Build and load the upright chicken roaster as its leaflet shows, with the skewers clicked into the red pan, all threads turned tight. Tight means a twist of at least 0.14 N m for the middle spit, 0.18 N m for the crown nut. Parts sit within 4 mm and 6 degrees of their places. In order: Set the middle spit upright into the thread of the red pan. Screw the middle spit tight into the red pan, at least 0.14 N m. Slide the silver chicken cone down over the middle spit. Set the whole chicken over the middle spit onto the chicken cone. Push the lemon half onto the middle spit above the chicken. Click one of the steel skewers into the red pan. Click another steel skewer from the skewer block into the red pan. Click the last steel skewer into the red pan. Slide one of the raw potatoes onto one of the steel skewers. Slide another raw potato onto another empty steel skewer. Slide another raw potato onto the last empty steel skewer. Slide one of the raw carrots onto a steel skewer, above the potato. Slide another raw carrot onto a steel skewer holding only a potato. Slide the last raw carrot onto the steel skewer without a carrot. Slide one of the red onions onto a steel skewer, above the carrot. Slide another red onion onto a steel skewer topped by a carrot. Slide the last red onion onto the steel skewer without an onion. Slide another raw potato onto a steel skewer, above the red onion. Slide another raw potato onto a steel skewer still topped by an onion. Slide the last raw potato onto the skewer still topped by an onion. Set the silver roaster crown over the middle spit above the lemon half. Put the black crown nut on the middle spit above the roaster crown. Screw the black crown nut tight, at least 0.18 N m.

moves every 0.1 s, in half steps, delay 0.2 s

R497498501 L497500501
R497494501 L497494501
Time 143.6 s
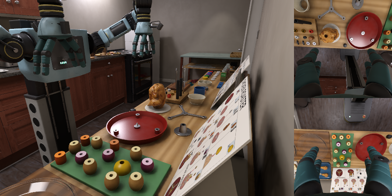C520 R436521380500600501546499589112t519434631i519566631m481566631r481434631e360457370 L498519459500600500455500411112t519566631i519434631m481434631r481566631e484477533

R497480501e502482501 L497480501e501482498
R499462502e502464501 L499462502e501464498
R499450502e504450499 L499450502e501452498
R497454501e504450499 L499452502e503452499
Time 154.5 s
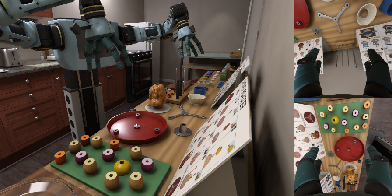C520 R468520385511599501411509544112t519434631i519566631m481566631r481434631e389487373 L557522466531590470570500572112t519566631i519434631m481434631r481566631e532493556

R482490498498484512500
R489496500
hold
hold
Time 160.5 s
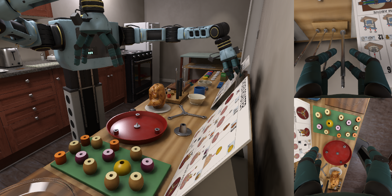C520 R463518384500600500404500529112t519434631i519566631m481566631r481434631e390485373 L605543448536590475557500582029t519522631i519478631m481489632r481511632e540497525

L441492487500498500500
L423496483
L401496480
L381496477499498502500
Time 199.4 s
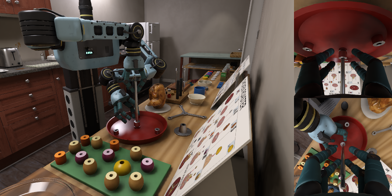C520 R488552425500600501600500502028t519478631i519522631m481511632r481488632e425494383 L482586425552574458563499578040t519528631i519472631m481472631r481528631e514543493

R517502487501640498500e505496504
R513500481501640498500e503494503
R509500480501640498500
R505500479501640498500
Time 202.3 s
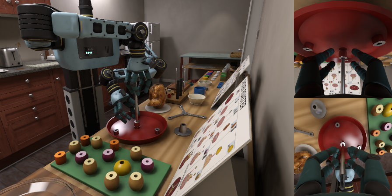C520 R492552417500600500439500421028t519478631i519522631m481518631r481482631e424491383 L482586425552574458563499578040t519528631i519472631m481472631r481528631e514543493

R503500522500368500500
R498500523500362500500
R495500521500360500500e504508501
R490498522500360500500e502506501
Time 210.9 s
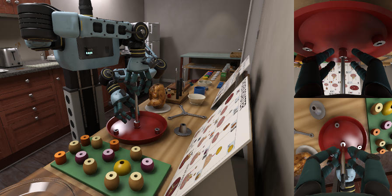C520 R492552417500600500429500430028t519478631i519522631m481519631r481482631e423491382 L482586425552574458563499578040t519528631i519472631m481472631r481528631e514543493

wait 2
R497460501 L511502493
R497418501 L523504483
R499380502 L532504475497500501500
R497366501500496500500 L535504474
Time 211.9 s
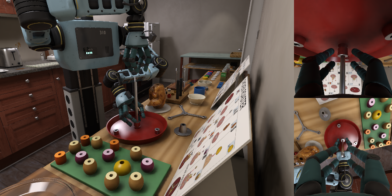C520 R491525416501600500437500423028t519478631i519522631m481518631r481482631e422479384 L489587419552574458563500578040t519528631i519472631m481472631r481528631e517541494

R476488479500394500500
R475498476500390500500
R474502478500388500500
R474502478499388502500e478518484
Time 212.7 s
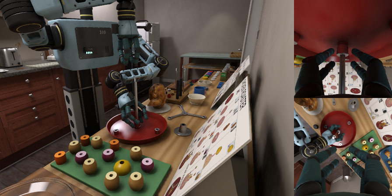C520 R483521408501600500554500416028t519478631i519522631m481518631r481482631e414483379 L491588418552574457563501578040t519528631i519472631m481472631r481528631e517541494

R476504479499388502500e474508489
R476502479500388500500e469494491
R473502480499388502500e469496491 L499498502
R473500480500388500500e474504491
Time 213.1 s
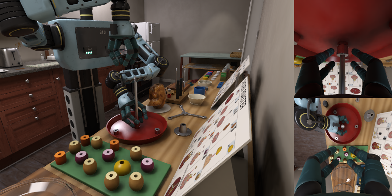C520 R479522404500600500594500467028t519478631i519522631m481518631r481482631e410485377 L491588418552574458563500578040t519528631i519472631m481472631r481528631e517541494

R475502481499388502500e478514490
R476502479499388502500e478516490
R476504479499388502500e477512492
R474502478499388502500e470498494
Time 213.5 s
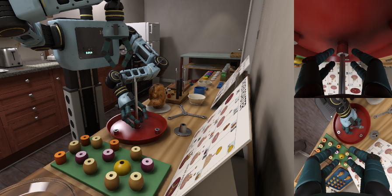C520 R475522400500600500595500532028t519478631i519522631m481518631r481482631e405486375 L491588418552574457563500578040t519528631i519472631m481472631r481528631e517541494

R474502478500388500500e470494496
R476502479500388500500
R476502479498388499500
R476502479497388501500
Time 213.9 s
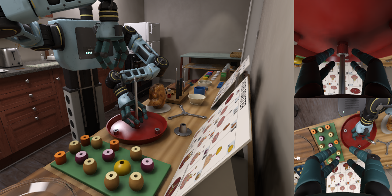C520 R470523396500600501554499584028t519478631i519522631m481518631r481482631e399486374 L491588418552574457563500578040t519528631i519472631m481472631r481528631e517541494

R476502479497388501500
R473502480499388502500e474510495
R475502481499388502500
R475502481499392502500
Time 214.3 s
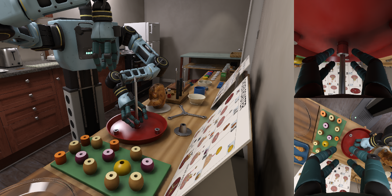C520 R466523392500600500491500600028t519478631i519522631m481518631r481482631e395489373 L491588418552574458563500578040t519528631i519472631m481472631r481528631e517541494

R479502482500402500500
R482502485500418500500
R488500492500446500500
hold
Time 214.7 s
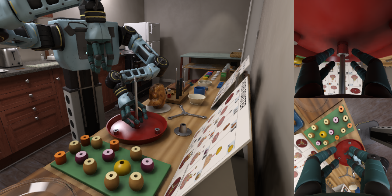C520 R462524388500600501437500577028t519478631i519522631m481518631r481482631e391491372 L491588418552574458563500578040t519528631i519472631m481472631r481528631e517541494

hold
hold
hold
hold
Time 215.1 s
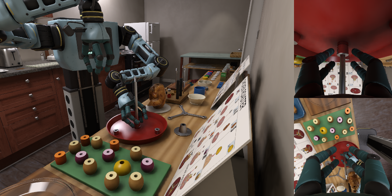C520 R462524387500600500428500570028t519478631i519522631m481518631r481482631e390492372 L491588418552574458563500578040t519528631i519472631m481472631r481528631e517541494

hold
R501498504
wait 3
Lt500495500i500505500m500505500r500494500
hold
Lt500495500i500505500m500505500r500494500
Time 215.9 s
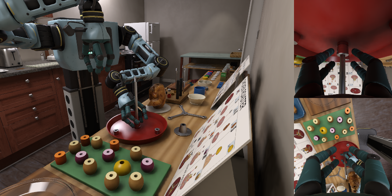C520 R462524388500600500428500570028t519478631i519522631m481518631r481482631e391492372 L491588418552574458563500578038t519527631i519472631m481473631r481527631e517541494

Lt500495500i500505500m500505500r500494500
Lt500495500i500505500m500505500r500494500
Lt500495500i500505500m500505500r500494500
Lt500497500i500502500m500505500r500494500
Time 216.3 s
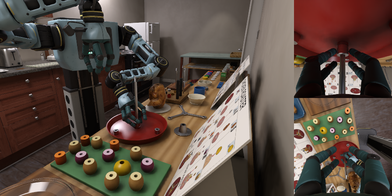C520 R462524388500600500428500570028t519478631i519522631m481518631r481482631e391492372 L491588418552574458563500578025t519520631i519479631m481479631r481519631e517541494

Lt500500499i500499500m500505500r500494500
Lm500505500r500494500
Lm500505500r500494500
Li500501500m500505500r500494500
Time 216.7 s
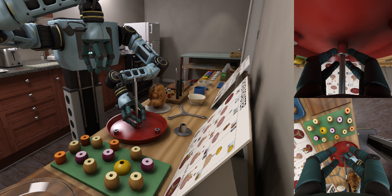C520 R462524388500600500428500570028t519478631i519522631m481518631r481482631e391492372 L491588418552574458563500578025t519520631i519478631m481485631r481513631e517541494

Lt500501500m500505500r500494499
Lm500505500r500495500
Lm500505500
Lm500505500r500498500
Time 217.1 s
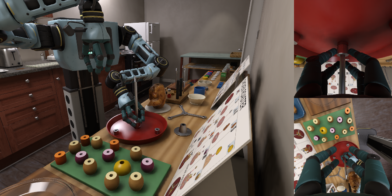C520 R462524388500600500428500570028t519478631i519522631m481518631r481482631e391492372 L491588418552574458563500578026t519520631i519479631m481490631r481506631e517541494

Lt500495499i500510497m500508496r500491496
Lt500483494i500528488m500524485r500474484
Lt500473487i500541475m500536471r500462469
Lt500472485i500543471m500539467r500460465
hold
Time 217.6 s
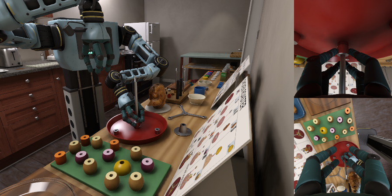C520 R462524388500600501428499570028t519478631i519522631m481518631r481482631e391492372 L491588418552574458563500578020t519518630i519481631m481494630r481504631e517541494

hold
hold
hold
L498496506
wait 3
R499498504498500499500 L496498505500522500500
L496498505502542501500
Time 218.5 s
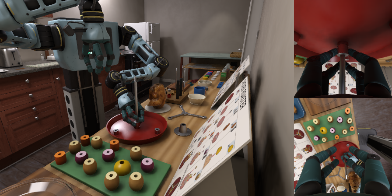C520 R462524387500600501428499570028t519478631i519522631m481518631r481482631e390492372 L491588418552574457563501578019t519517629i519482631m481494630r481503631e517541494

L496498505502556501500
L496496505502560501500
L496496505500562500500e548456545
L496496505500560500500
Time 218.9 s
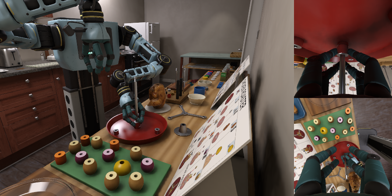C520 R462524387500600500428500570028t519478631i519522631m481518631r481482631e390492372 L490588418539574446581500559019t519517629i519482631m481494630r481503631e524537500

L496496505500544500500
hold
Lt499474487i500544470
hold
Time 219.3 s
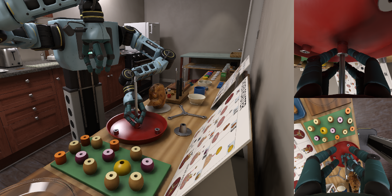C520 R462524387500600500428500570028t519478631i519522631m481518631r481482631e390491372 L490588417524574437593500536019t519516629i519481631m481494630r481503631e529532505

hold
L495498507502516501500
L495498507500528500500
L495498507500526500500
hold
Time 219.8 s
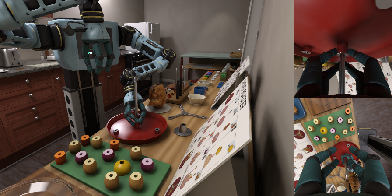C520 R462524387500600500428500570028t519478631i519522631m481518631r481482631e390491372 L490588417521574436595500531019t519517629i519481631m481494630r481503631e530531507

Li501544468
hold
hold
Lt500487495i500526488m500522487r500477486
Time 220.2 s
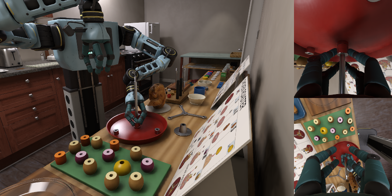C520 R462524387500600500428500570028t519478631i519522631m481518631r481482631e390491372 L490588417515574434597500523019t519516629i519481631m481494630r481503631e531530508

Lt501500500i500500501m500499500r500499500
Lt500502500i500498500m500498500r500502500
Lt500504500i500496500m500496500r500504500
Lt500510500i500491499m500485500r500515499
L499498502t500517501i500488499m500480500r500524500
Lt500511501i500493499m500483500
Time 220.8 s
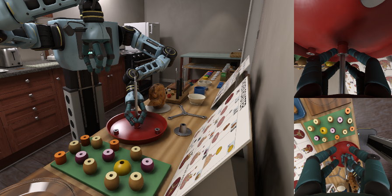C520 R462524388500600500428500570028t519478631i519522631m481518631r481482631e390491372 L489587418515574434597500523027t519521630i519478632m481490631r481507631e531529509

Lt500502501i500498500m500490500
Lm500495500
R499498504 Li500501500
hold
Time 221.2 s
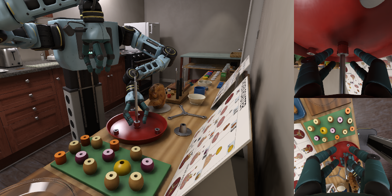C520 R462524388500600500428500570028t519478631i519522631m481518631r481482631e390492372 L489587418515574435597500523046t519532631i519469631m481472631r481529631e531529508

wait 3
L500500500
hold
hold
L499500502
hold
L499500502
hold
L495492520506500500500
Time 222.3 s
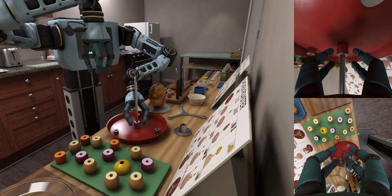C520 R462524388500600500428500570028t519478631i519522631m481518631r481482631e390491372 L489588418515574435597500523044t519530631i519470631m481470631r481530631e531529508

L488482553514500503500
L483468585522500504500
L481458608528500506500
L505446593525494507500
L548434555516484503500
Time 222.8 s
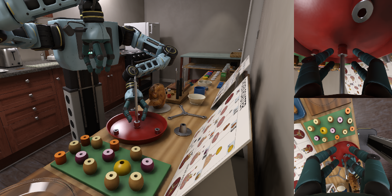C520 R462524388500600500428500570028t519478631i519522631m481518631r481482631e390491372 L487584427514580441597500523044t519530631i519470631m481470631r481530631e534526513

L591436507502476501500
L622448467493472495500e516456531
L637468443486470493500e510468519
L642482434484470492500
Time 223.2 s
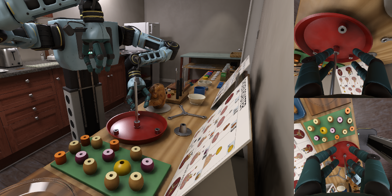C520 R462524388500600500428500570028t519478631i519522631m481518631r481482631e390492372 L496574435517584448595500531044t519530631i519470631m481470631r481530631e537519521

L643494432482470490500
L641500431482470490500
L621514439484474490500
L587532452490482492500
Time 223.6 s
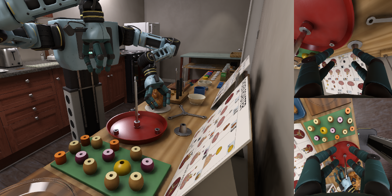C520 R462524388500600500428500570028t519478631i519522631m481518631r481482631e390491372 L521571423530578445588500547044t519530631i519470631m481470631r481530631e538516521

L551540471493490495500
L524532485
L508518494
hold
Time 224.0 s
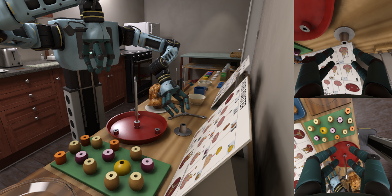C520 R462524388500600500428500570028t519478631i519522631m481518631r481482631e390491372 L536576415538574445583500556044t519530631i519470631m481470631r481530631e537520517

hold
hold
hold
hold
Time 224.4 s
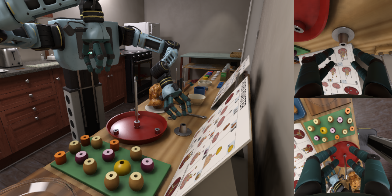C520 R462524388500600500428500570028t519478631i519522631m481518631r481482631e390491372 L537578415538573444583500556044t519530631i519470631m481470631r481530631e537520517

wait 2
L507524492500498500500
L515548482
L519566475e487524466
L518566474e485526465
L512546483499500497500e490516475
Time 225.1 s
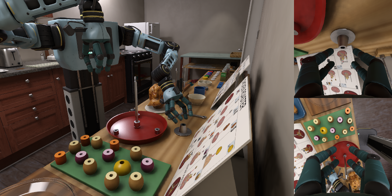C520 R462524388500600500428500570028t519478631i519522631m481518631r481482631e390491372 L539584412539574445582500557044t519530631i519470631m481470631r481530631e535523514

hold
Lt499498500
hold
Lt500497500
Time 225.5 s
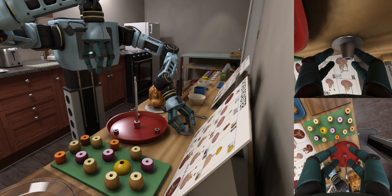C520 R462524388500600500428500570028t519478631i519522631m481518631r481482631e390492372 L541590410540573444582499557045t519532631i519470631m481470631r481530631e534525511

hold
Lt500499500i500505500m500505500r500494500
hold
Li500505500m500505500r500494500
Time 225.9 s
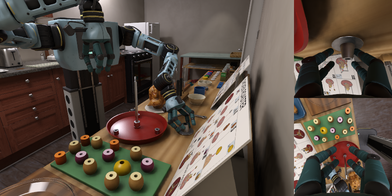C520 R462524388500600500428500570028t519478631i519522631m481518631r481482631e390492372 L540590410540573444582499557044t518531631i519471631m481471631r481529631e534525511

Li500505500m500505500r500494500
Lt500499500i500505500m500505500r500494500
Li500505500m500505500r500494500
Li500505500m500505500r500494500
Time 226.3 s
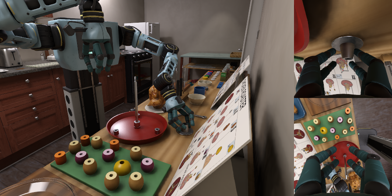C520 R462524388500600500428500570028t519478631i519522631m481518631r481482631e390492372 L540590410539573444582499557038t518531631i519477631m481477631r481522631e534525511

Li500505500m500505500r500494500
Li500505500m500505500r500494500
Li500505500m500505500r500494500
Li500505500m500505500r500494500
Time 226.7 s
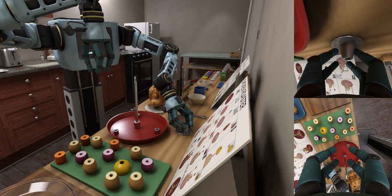C520 R462524388500600500428500570028t519478631i519522631m481518631r481482631e390492372 L540590410539573444582499557032t518532631i519483631m481483631r481515631e534525511

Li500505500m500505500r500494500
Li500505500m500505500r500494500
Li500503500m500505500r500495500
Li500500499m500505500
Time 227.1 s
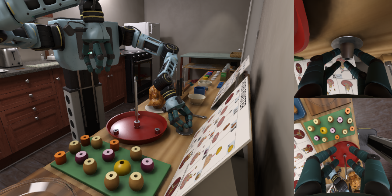C520 R462524388500600500428500570028t519478631i519522631m481518631r481482631e390492372 L540590410539573444582499557028t518532631i519488632m481489631r481508632e534525511

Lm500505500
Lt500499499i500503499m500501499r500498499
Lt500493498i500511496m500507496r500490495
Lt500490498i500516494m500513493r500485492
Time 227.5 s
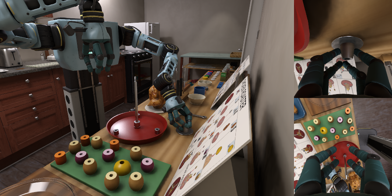C520 R462524388500600500428500570028t519478631i519522631m481518631r481482631e390492372 L540590410539573444582499557028t518531631i519487631m481492631r481506632e534525511

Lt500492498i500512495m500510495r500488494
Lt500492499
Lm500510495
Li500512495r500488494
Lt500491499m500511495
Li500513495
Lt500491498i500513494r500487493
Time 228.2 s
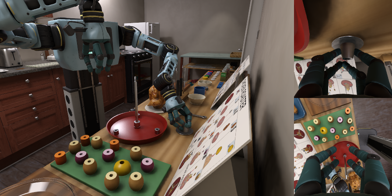C520 R462524388500600500428500570028t519478631i519522631m481518631r481482631e390492372 L540590410539573444582499557024t518530631i519489631m481493630r481504631e534525511

Li500514494m500512494
L496480501t500491498i500515493m500513494r500486493
L490448503500502500500
L477414505500506500500t500490498i500516493
L459392507500510500500t500489498i500517492m500514493r500485492
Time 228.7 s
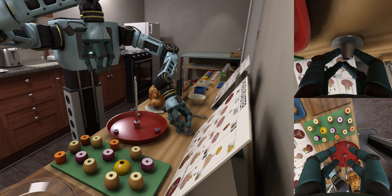C520 R462524388500600500428500570028t519478631i519522631m481518631r481482631e390492372 L540588410539573444582499557024t518530631i519489631m481493630r481504631e535524512

L442380509500516500500t500488498i500519491m500516492r500483491
L430374511500518500500t500487497i500520490m500518491r500481490
L426372512499520502500
L423372513499522502500e511444504
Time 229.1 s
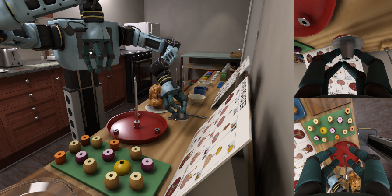C520 R462524388500600500428500570028t519478631i519522631m481518631r481482631e390492372 L532568411535573441586499551024t518530631i519490631m481493630r481503631e538516515

L423372515500522500500
L421370514500522500500
L419370514500522500500
L419370514500522500500
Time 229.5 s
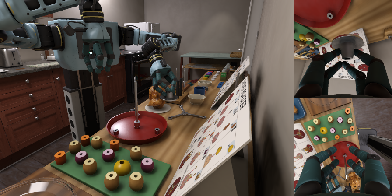C520 R462524388500600500428500570028t519478631i519522631m481518631r481482631e390492372 L519547413527573437592500540024t518530631i519490631m481493630r481503631e539507515

L412378513500522500500
L401390516500524500500
L398418517500522500500e492454463
L405452515500518500500
